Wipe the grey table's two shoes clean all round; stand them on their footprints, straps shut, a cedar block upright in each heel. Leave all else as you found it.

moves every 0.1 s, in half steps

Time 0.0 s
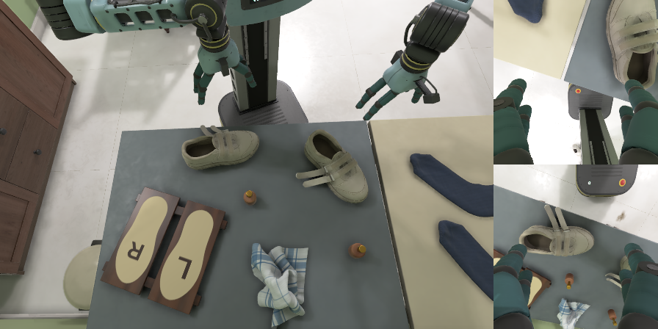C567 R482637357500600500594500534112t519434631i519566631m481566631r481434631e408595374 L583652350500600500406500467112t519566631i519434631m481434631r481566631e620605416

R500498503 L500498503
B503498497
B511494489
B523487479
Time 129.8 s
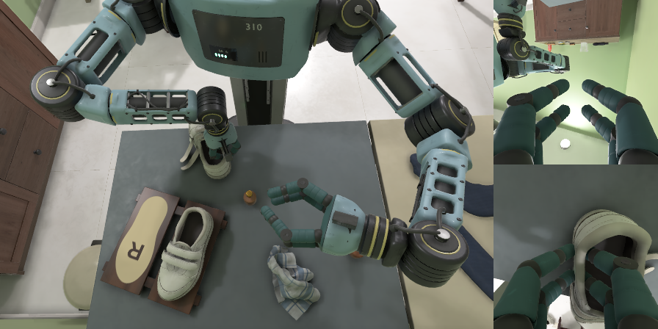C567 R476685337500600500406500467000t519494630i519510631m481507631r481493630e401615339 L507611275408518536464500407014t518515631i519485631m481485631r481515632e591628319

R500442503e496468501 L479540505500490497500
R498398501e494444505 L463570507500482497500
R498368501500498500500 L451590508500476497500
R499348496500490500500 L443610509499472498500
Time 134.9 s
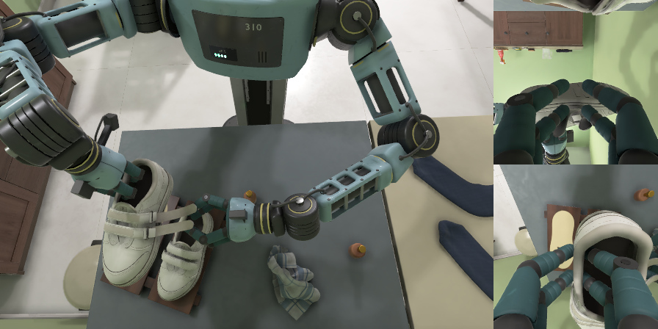C567 R435627291500600501598500479000t518493631i519509631m481506630r481492631e391594350 L467642276402517502498500400014t518515631i519485631m481484631r481515632e583642320

L514420478
Ri500463473m500466473r500537472 L500418480
L488418484
L475420486
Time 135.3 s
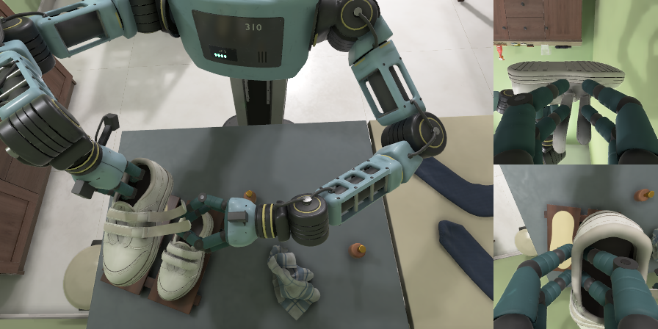C567 R435628291500600501598500479000t519493631i519509630m481505630r481491631e391594350 L467630272401517502498500400014t518515631i519485631m481485631r481515632e582635316

L466424487
L459428490500500500500
L453436492
Rt500524486i500464474m500467473r500538471 L446446494
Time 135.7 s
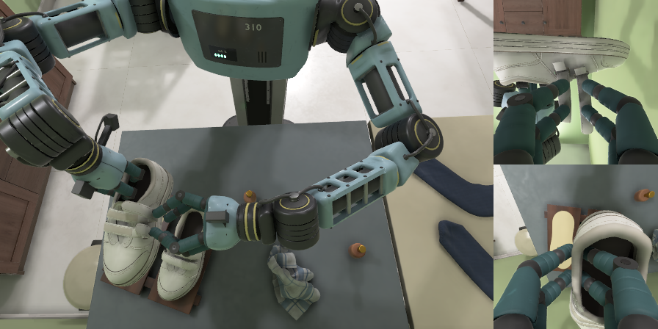C567 R435628291500600501598500479000t519493631i519509630m481505630r481491631e391594350 L461618270402517502498500400014t518515631i519485631m481485631r481515632e575629311

L442456498
L440468502
L447480506
L487486502
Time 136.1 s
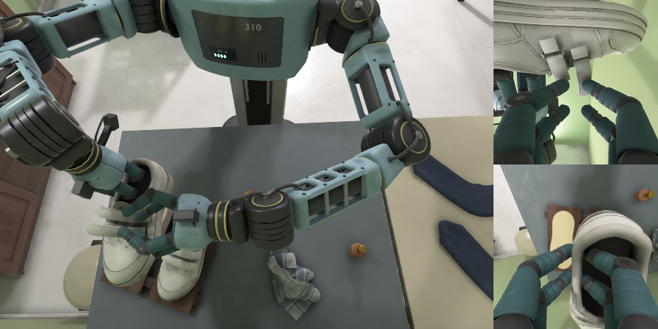C567 R435628291500600501598500479000t519493631i519509630m481505630r481491631e391594350 L450612269402518503497500400014t518515631i519485631m481485631r481515632e567625308

L535488494
L584490486
L612496484
L632506481
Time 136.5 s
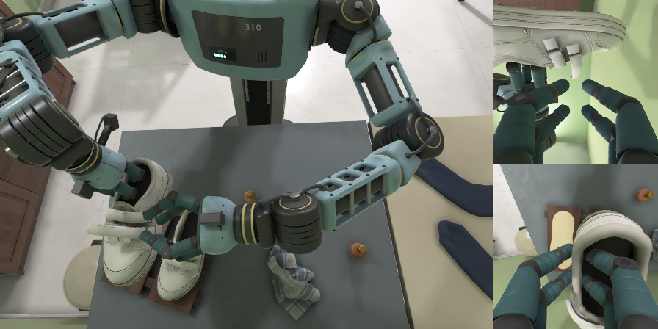C567 R435628291500600501598500479000t519493631i519509630m481505630r481491631e391594350 L463611267402517502498500400014t518515631i519485631m481485631r481515632e573625309

L640516482
L630520485
L603518489
L564512496
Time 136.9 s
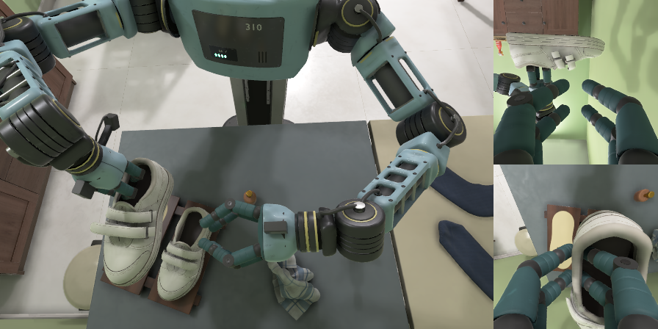C567 R436628291500600501598500479000t519493631i519509630m481505630r481491631e391594350 L484613264401517501498500400014t518515631i519485631m481485631r481515632e587628316

L529506499
Rm500467474r500538470 L508500501
hold
hold
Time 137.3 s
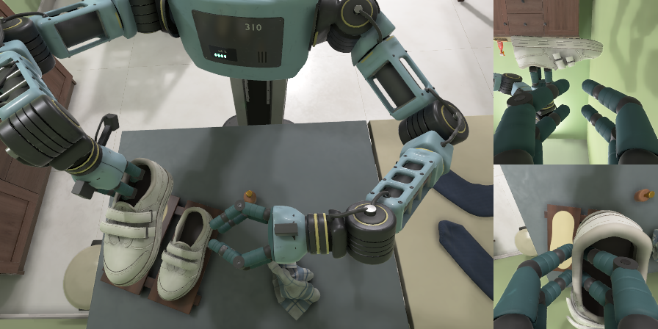C567 R435628291500600501598500479000t519493631i519509630m481505630r481492631e391594350 L486614264402517502498500400014t518515631i519485631m481485631r481515632e588628317

hold
hold
R486514505496502498500
R469534508495504496500
R444564508495508496500
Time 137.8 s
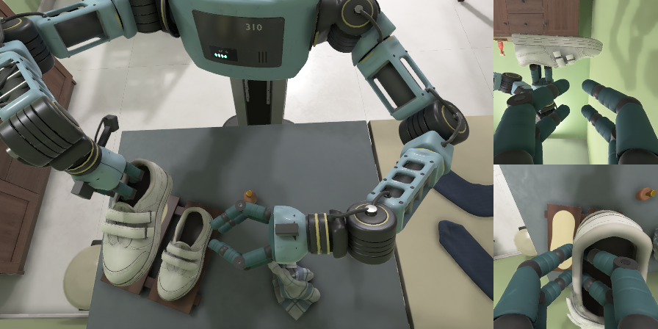C567 R434630291501600500598499479000t519493631i519509630m481505630r481492631e389595351 L486614264402517502498500400014t518515631i519485631m481485631r481515632e588628317

R424586508496512498500
R413604509497514500500e456542544
R414616508497514500500
R434624508498512501500
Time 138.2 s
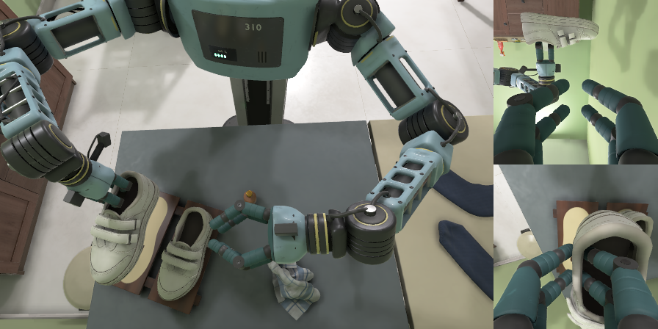C567 R420647292502600498596498471000t519493631i519509630m481505630r481492631e381602359 L486614264402517502498500400014t518515631i519485631m481485631r481515632e588628317

R460628506
R484614505
R497590502
R501552502
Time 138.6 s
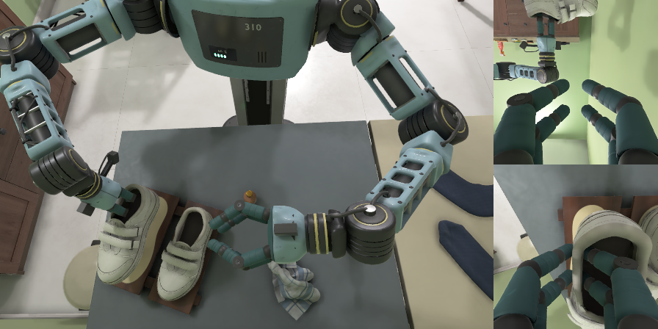C567 R415667292501600499595498468000t519493631i519509630m481505630r481492631e378610361 L486614264402517502498500400014t518515631i519485631m481485631r481515632e588628317

R501522502499500498500i500464475r500538469
hold
hold
hold
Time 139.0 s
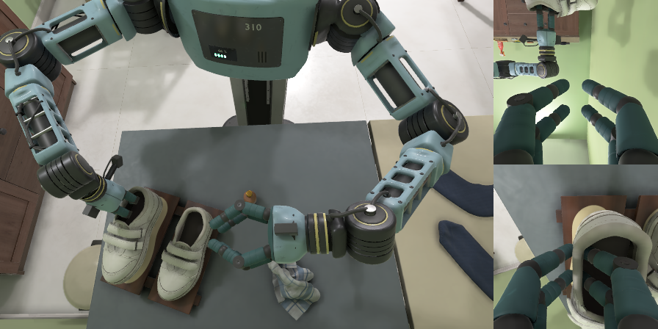C567 R415670292502600499595498468000t519493631i519509631m481506630r481492631e378611361 L486614264402517502498500400014t518515631i519485631m481485631r481515632e588628317

hold
hold
R504496502
hold
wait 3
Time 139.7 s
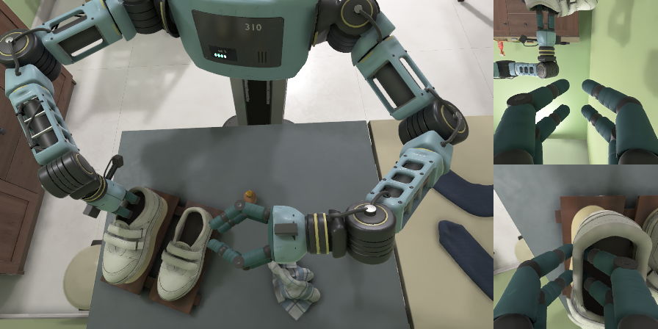C567 R415670292502600499595498468000t519493631i519509631m481506630r481492631e378611361 L486614264402517502498500400014t518515631i519485631m481485631r481515632e588628317

R501516502503500510500
R501534502505500521500
R503542500506500523500e523504464
R503538500505500516500e519504472
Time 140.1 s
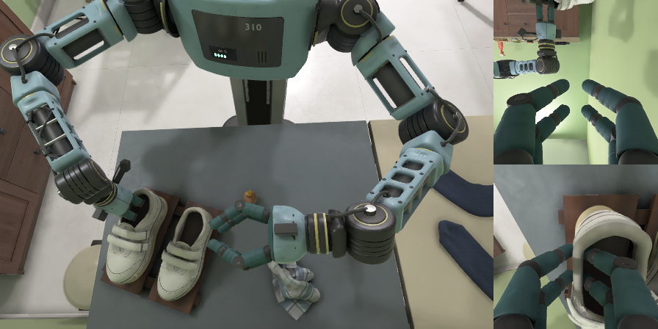C567 R415675292492600502595508469000t519493631i519509631m481506630r481492631e381612358 L486614264402517502498500400014t518515631i519485631m481485631r481515632e588628317

R501532502501500509500e513502481
R501526504e507508490
R500516503498500501500
hold
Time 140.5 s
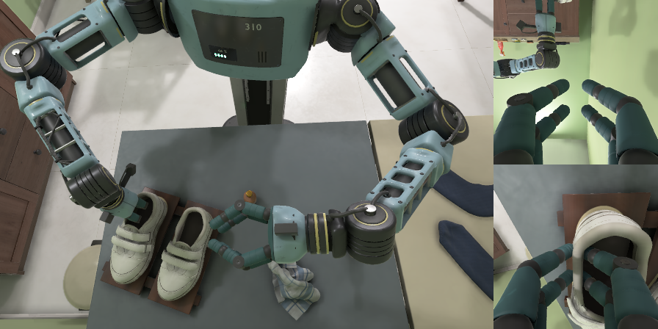C567 R415680292489599503594511469000t519493631i519509631m481506630r481492630e382613356 L486614264402517502498500400014t518515631i519485631m481485631r481515632e588628317

hold
hold
R501500502500500500500t500513494i500480490m500481489r500522487
Rt500501500i500501500m500499500r500499500
Rt500498500i500502500m500502500r500498500
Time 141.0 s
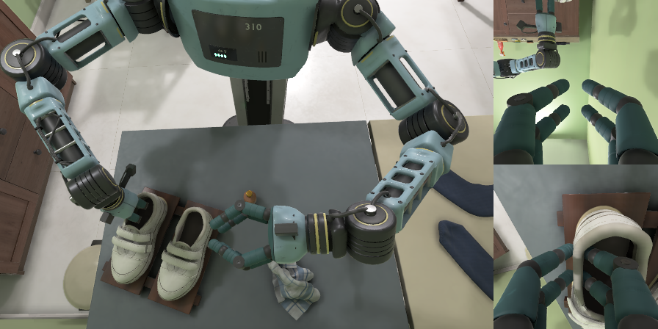C567 R415680292489599504594511469002t519492631i519510631m481507630r481491631e382613356 L486614264402517502498500400014t518515631i519485631m481485631r481515632e588628317

Rt500496500i500504500m500504500r500496500
Rt500489500i500510500m500510500r500490500
Rt500487500i500511500m500512500r500490500
Rt500492500i500506500m500509500r500493500
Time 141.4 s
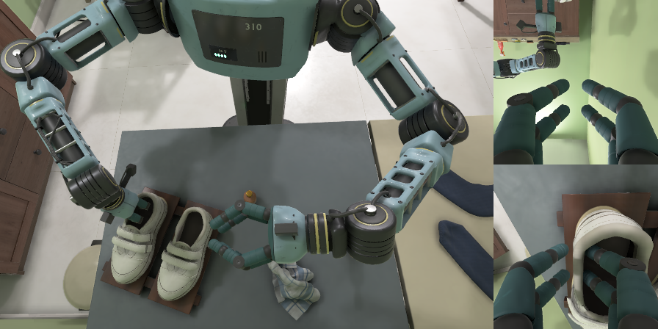C567 R415680292489599503594511469021t519482631i519519631m481516631r481483631e382613356 L486614264402517502498500400014t518515631i519485631m481485631r481515632e588628317

Rt500498500
hold
hold
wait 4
R500486503
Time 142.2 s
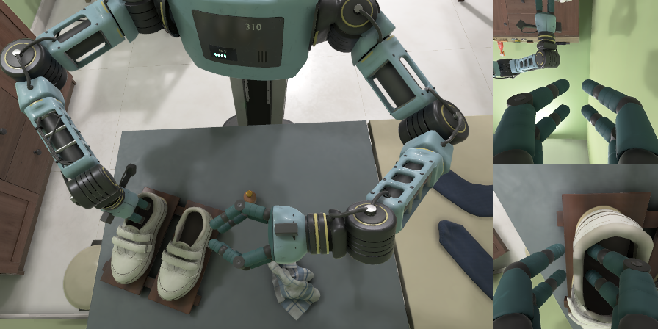C567 R415680292489599503594511469025t519480631i519521631m481520631r481480631e382613356 L486614264402517502498500400014t518515631i519485631m481485631r481515632e588628317

R500462503
R501436502
R501420502
R501422484493500500500
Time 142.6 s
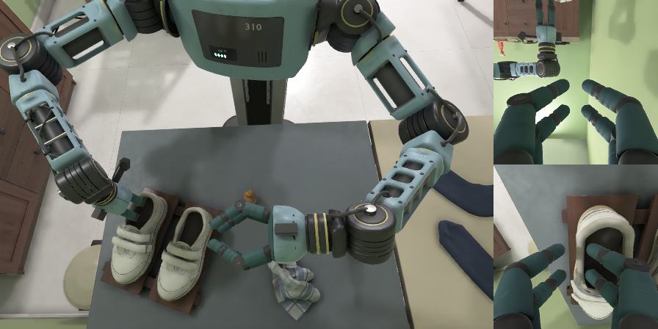C567 R415670292489599503594511469025t519480631i519521631m481520631r481480631e382610356 L486614264402517502498500400014t518515631i519485631m481485631r481515632e588628317

R502440454480498500500
R504462423469498498500
R504478403460498496500e514494482
R504498410462498498500
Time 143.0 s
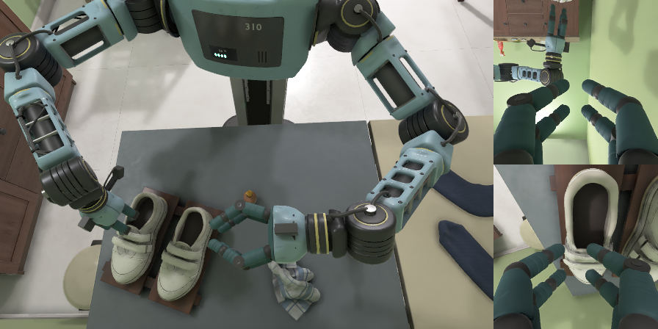C567 R416663279491599486595504468025t519480631i519521631m481520631r481480631e383608355 L486614264402517502498500400014t518515631i519485631m481485631r481515632e588628317

R502522434470498499500
R503538463
R501540484490498500500
R502530496
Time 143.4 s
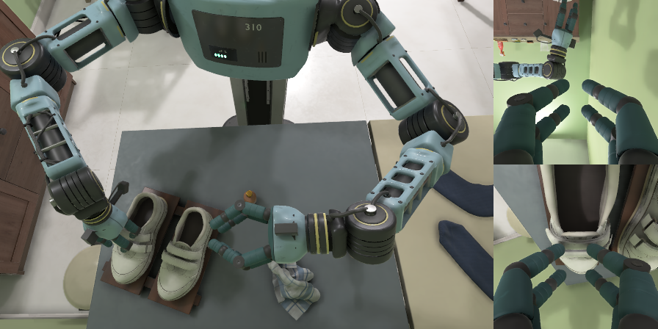C567 R416668272492597476595500469025t519480631i519520631m481520631r481480631e385610353 L486614264402517502498500400014t518515631i519485631m481485631r481515632e588628317

R498516501497500500500
R495510494
R489500478
R484500465
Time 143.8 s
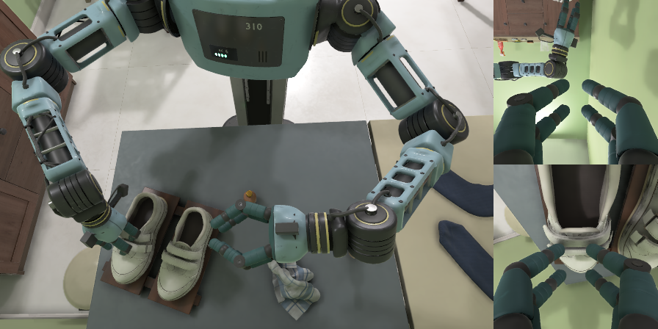C567 R416669269492597475595500469025t519480631i519520631m481520631r481480631e385611352 L486614264402517502498500400014t518515631i519485631m481485631r481515632e588629317

R484506460i500501501
R488516469
R494524482i500499500
R498524494i500499500
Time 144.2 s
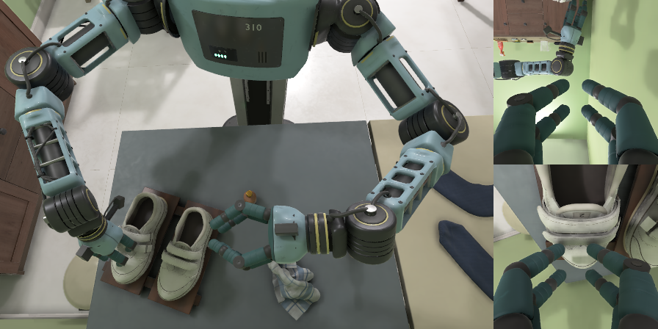C567 R414671264492597476595500469025t519480631i519521631m481520631r481480631e388612349 L486614264402517502498500400014t518515631i519485631m481485631r481515632e588628317

hold
hold
Ri500501501
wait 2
R498486504t500488499i500514501m500511500r500489500 L520510500489500488500t500512500i500489500m500489500r500511500
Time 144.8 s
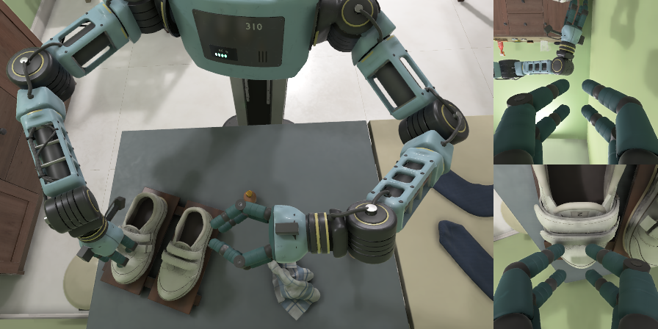C567 R414671264492596475595500469024t519480631i519519630m481520631r481480631e389612348 L486614264402517502498500400014t518515631i519485631m481485631r481515632e588629317

R502460506500502500500t500486499i500517501 L543524498477502475500t500516500i500484500m500484500r500516500
R525432514497520492500t500490500i500518501e498472501 L576540499458504456500
R555422525494542485500t500498500i500505500m500504500e498468504 L600552502446506443500
R583442536491566477500i500498500e500474503 L617560502438510431500
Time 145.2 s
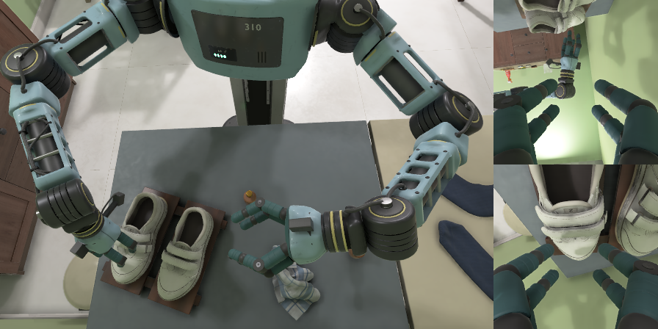C567 R417663265493596474591496460052t519467631i519535631m481531631r481469631e388609349 L496620263407537498494481402044t518530631i519470631m481470631r481530632e594624321

R599470545491580470500t500502500 L623566500439514426500
R608492548491588464500 L624568497441520422500
R611500548492590461500 L623572495444524419500
R612502550492590461500 L624572497447528417500
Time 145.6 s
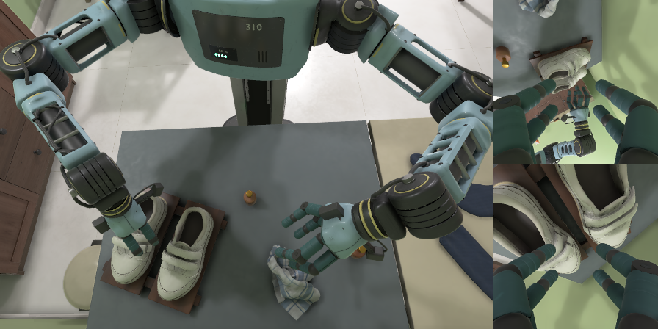C567 R435659273498596471559478423047t519469631i519532631m481531631r481469631e388608349 L518633263431571487471456415046t518531631i519469631m481469631r481531632e602618326

R612502550494588460500 L622570498450532418500
R611502551496588461500e519506482 L623572500455534414500
R610502549498588460500 L622572498460536413500e519490523
R610502549500590458500 L622574498466536411500e519492523
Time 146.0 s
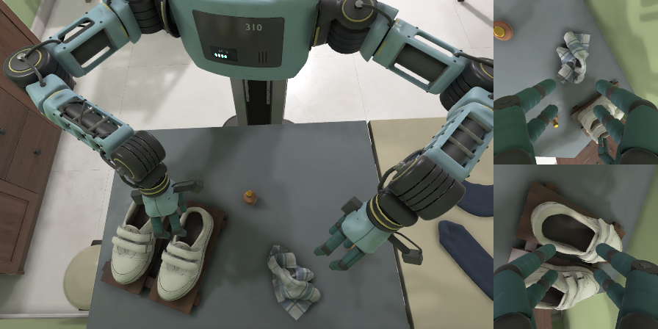C567 R454660281503595468507468406047t519469631i519532631m481531631r481469631e391609346 L540646262468591474435459436046t518531631i519469631m481469631r481531632e607616331

R611502548498590457500 L619576498471536412500
R610502549500588456500 L610586499476534416500
R611500551502588454500 L596594500483530426500
R610500549504586455500 L563596502490520448500
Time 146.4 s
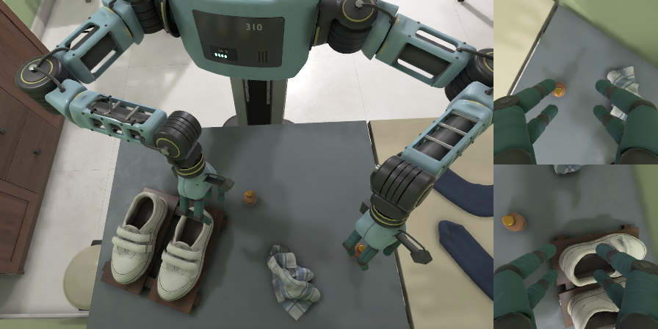C567 R470660288508593465458471414047t519469631i519532631m481531631r481469631e398612341 L558658262503593464412485454046t518531631i519469631m481469631r481531632e610616336

R610504549504586455500 L531586502494512472500
R604520545506582456500 L508558504
R593538544505574459500 L500528503
R564556530505552469500
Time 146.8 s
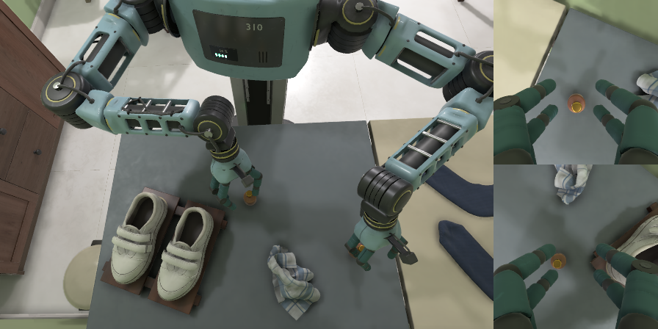C567 R491663297514591462414493450047t519469631i519532631m481531631r481469631e408618335 L564671262516591461408500461046t518531631i519469631m481469631r481531632e610619337

R533564518503528483500e519538496
R509550509
hold
hold
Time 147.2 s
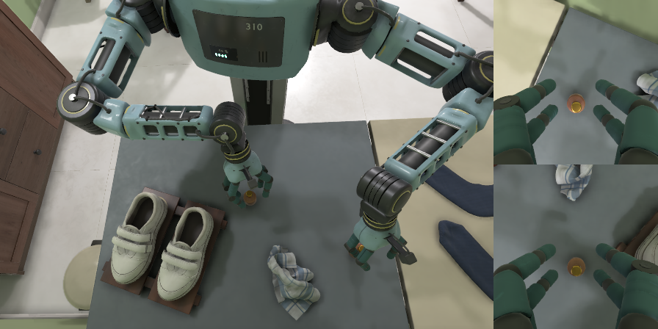C567 R495672299516591461408500461047t519469631i519532631m481531631r481469631e411623334 L564671262516591461408500461046t518531631i519469631m481469631r481531632e610619337

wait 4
R497500502
hold
hold
hold
R497516502499500498500t500505500i500494500m500495500r500505500
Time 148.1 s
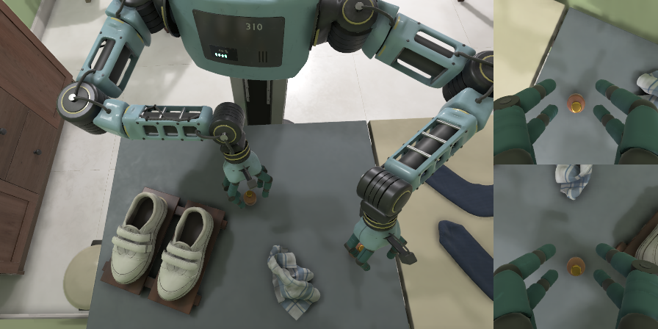C567 R495672299516591461408500460047t519469631i519532631m481531631r481469631e411623335 L564671262516591461408499461046t518531631i519469631m481469631r481531632e610619337

R497534502499502498500
R497546502t500505500i500494499m500495500r500505500
R497546502t500505500i500494499m500495500r500505500
R497530502t500505500i500494500m500495500r500505500
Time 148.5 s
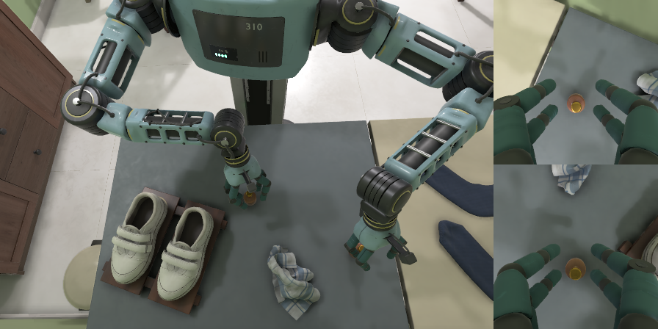C567 R495679299516591461408500461034t519475631i519525631m481526631r481474631e411626335 L564671262516591461408499461046t518531631i519469631m481469631r481531632e610619337

Rt500505500m500495500r500505500
R500504503t500505500i500496500m500495500r500505500
R500500503t500505500i500495500m500495500r500505500
Rt500505500i500495500m500496500r500505500
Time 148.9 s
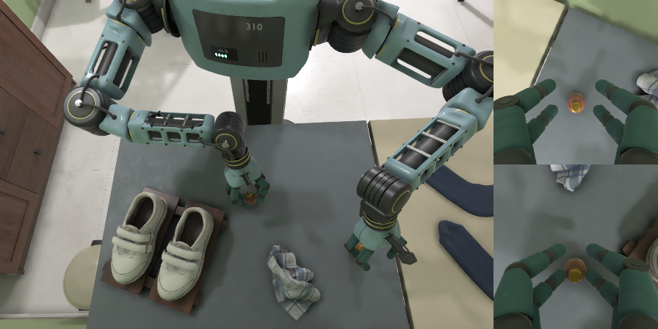C567 R495681299517591461408500461022t519482631i519519631m481520631r481480631e411627336 L564671262516591461408499461046t518531631i519469631m481469631r481531632e610619337

Rt500505500i500495500m500495500r500505500
Rt500505500i500495500m500496500r500505500
Rt500505500i500495500m500496500r500505500
Rt500505500i500495500m500498500r500501500
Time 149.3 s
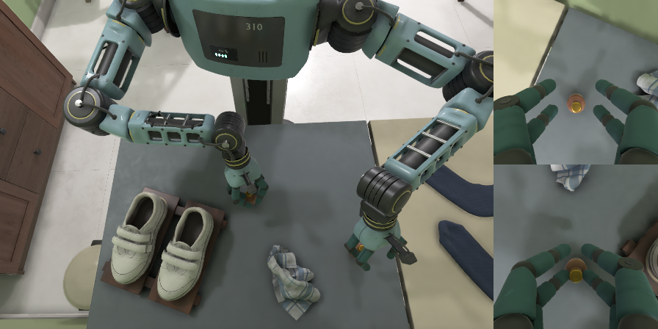C567 R495681299517591461408500461011t519487631i519514631m481516631r481484631e411627336 L564671262516591461408499461046t518531631i519469631m481469631r481531632e610619337

Rt500505500i500495500m500501500
Rt500505500i500495500
Rt500505500i500495500
Ri500495500m500499500
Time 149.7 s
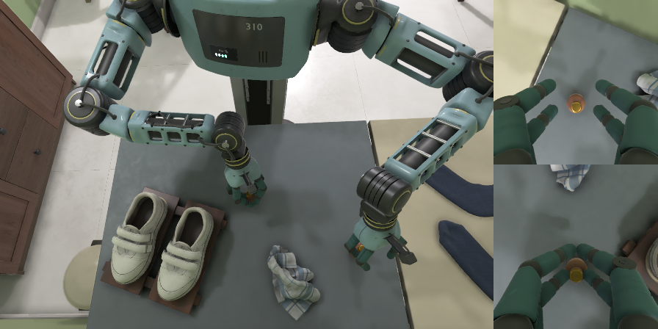C567 R495681299516591461408500461000t519494631i519508632m481517631r481484631e411627336 L564671262516591461408499461046t518531631i519469631m481469631r481531632e610619337

Rt500502499i500496498m500494498r500506498
Rt500502498i500496497
Rr500506498
R498486501
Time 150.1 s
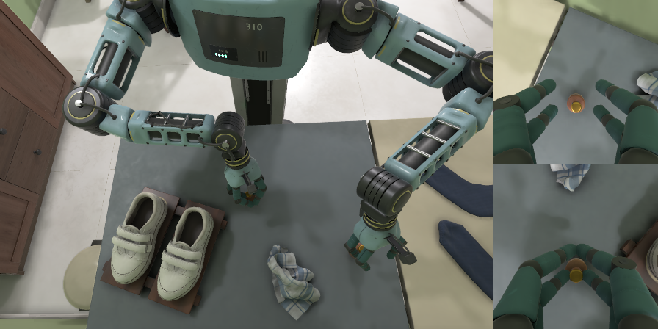C567 R495681299516591461408500461000t519494630i519507630m481516631r481486631e411627336 L564671262516591461408499461046t518531631i519469631m481469631r481531632e610619337

R498462501
R498426501e495462494
R500392503e500446490
R494366502e499434491
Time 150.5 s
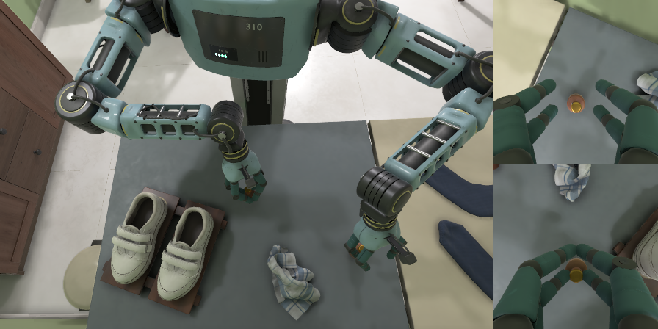C567 R495668299517590461408500461000t519494630i519507630m481516631r481486631e410622335 L564672262516591461408499461046t518531631i519469631m481469631r481531632e610619337

R484356502500504500500e496434495
R453376497503512500500e473442507
R411416493503526500500
R372458487506536501500
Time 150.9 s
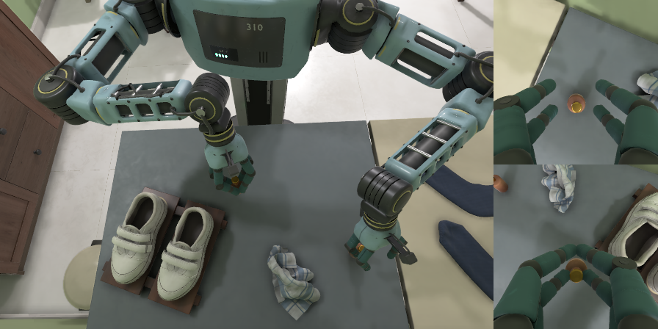C567 R486649298513591460405501469000t519494630i519507630m481516631r481486631e406612336 L564672262516591461408499461046t518531631i519469631m481469631r481531632e610619337

R349486483504542502500
R344496482504544502500
R344500482501546502500e419502569
R345500484501546502500e424496572
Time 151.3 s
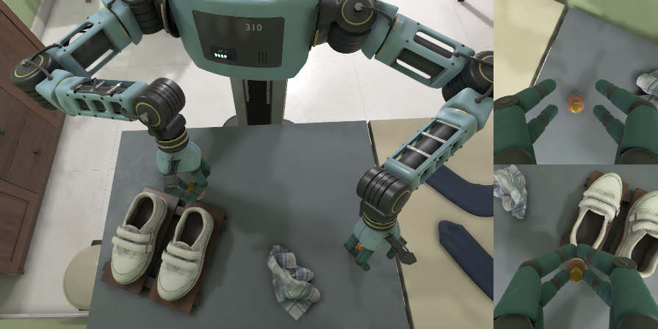C567 R460648294503592460400501494000t519494630i519507630m481516631r481486631e391613346 L564671262516591461408499461046t518531631i519469631m481469631r481531632e610619337

R342502483500546503500
R345502484498546501500
R348504484497544502500
R366510486497540502500
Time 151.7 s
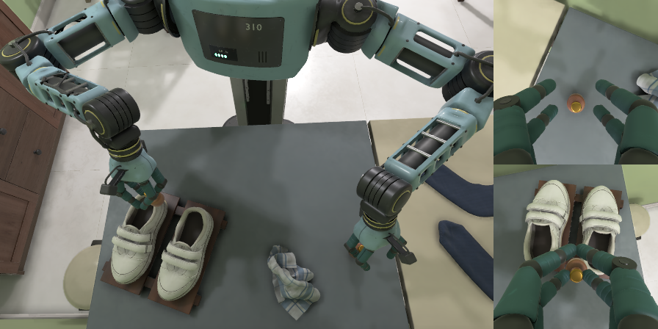C567 R437648291494591460401501517000t519494630i519507630m481516631r481486631e380613358 L564671262516591461408499461046t518531631i519469631m481469631r481531632e610619337

R397520491497530502500
R436522494498520501500
R469514498
hold
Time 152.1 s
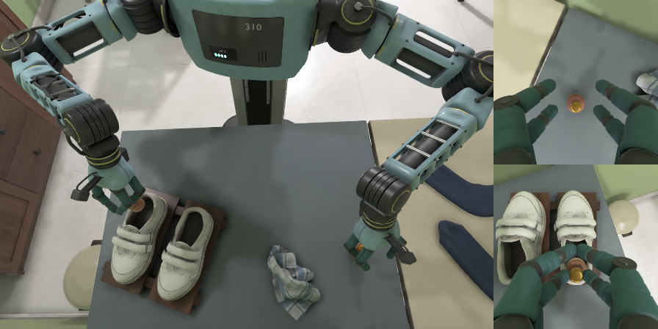C567 R423651289488591460405501531000t519494630i519507630m481516631r481486631e376614365 L564671262516591461408500461046t518531631i519469631m481469631r481531632e610619337

hold
hold
hold
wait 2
R502500503
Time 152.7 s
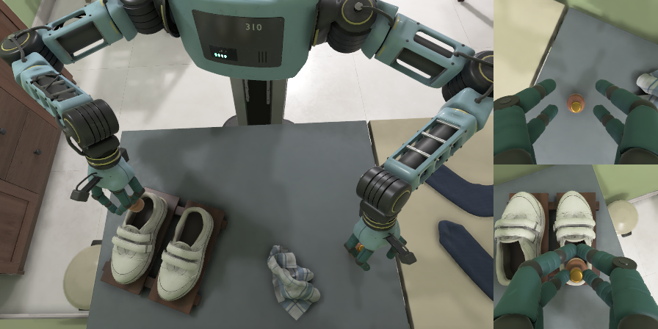C567 R423651289488591460405501531000t519494630i519507630m481516631r481486631e376614365 L564671262516591461408500461046t518531631i519469631m481469631r481531632e610619337

hold
hold
hold
R501516502498500501500
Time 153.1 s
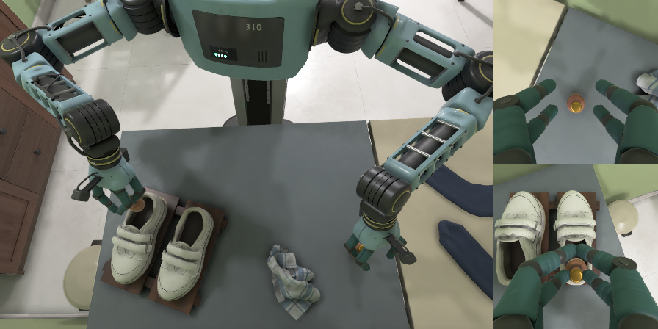C567 R423651289488591460405501531000t519494630i519507630m481516631r481486631e376614365 L564671262516591461408500461046t518531631i519469631m481469631r481531632e610619337

R503536500500500503500t500501499
R503552500
R501558502i500497499e500516503
R500558503t500502500e497516507
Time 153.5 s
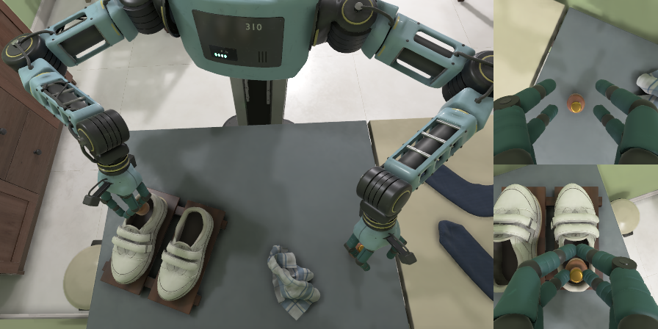C567 R423660289486591460405499531000t519494630i519507630m481516631r481486631e377617365 L564671262516591461408500461046t518531631i519469631m481469631r481531632e610619337

R500556503i500497499e500514503
R500546503
R500534503t500502499
R500524503
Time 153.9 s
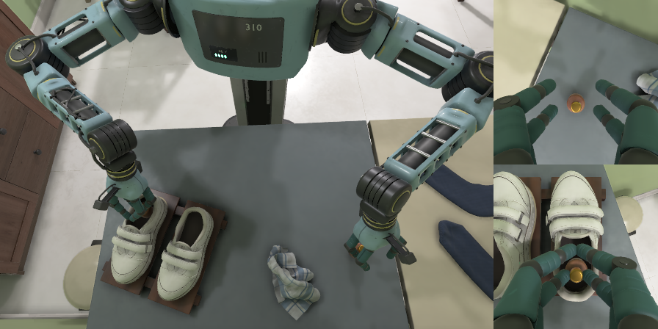C567 R423668289486591460405499531000t519494631i519507630m481516631r481486631e377619365 L564671262516591461408500461046t518531631i519469631m481469631r481531632e610619337

R500520503
hold
hold
hold
hold
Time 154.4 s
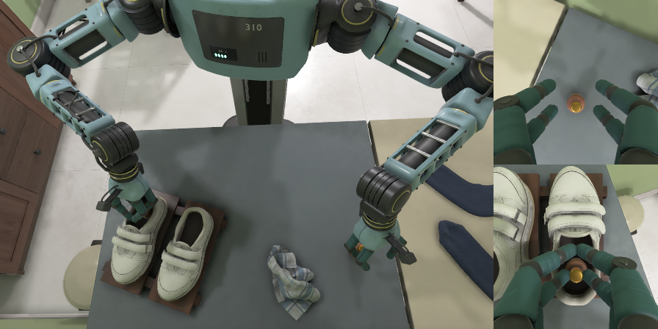C567 R423670289486591460405499531000t519494630i519507630m481516631r481486631e377620365 L564671262516591461408500461046t518531631i519469631m481469631r481531632e610619337

Rt500500499i500498499m500496499r500504499 L500500503502498499500
Rt500493500i500506500m500501499r500498499
Rt500485501i500514501m500506500r500493500
R500496503t500484501i500516501m500508500r500491500
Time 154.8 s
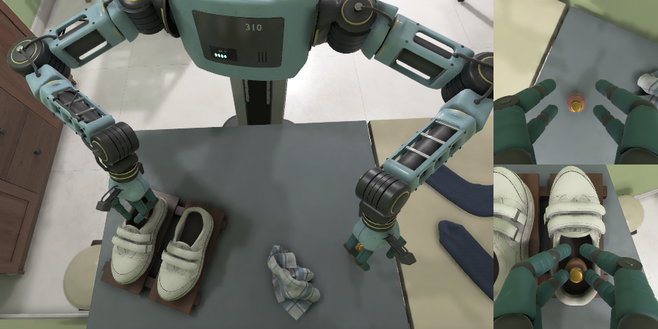C567 R423670289486591460405499531016t519484631i519515631m481519631r481482631e377620365 L564672262517591462408500460046t518531631i519469631m481469631r481531632e610619336

R500484503
R500466503
R501452502499500498500
R501442502
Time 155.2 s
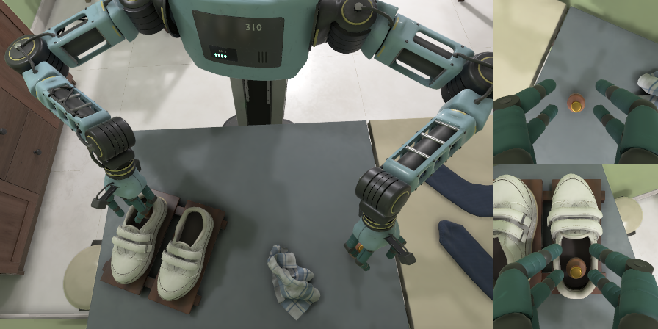C567 R423664289487591460405500531032t519476631i519524631m481524631r481476631e376619365 L564672262517591462408500460046t518531631i519469631m481469631r481531632e610619336

R501438504
R500438503
R500456503
hold
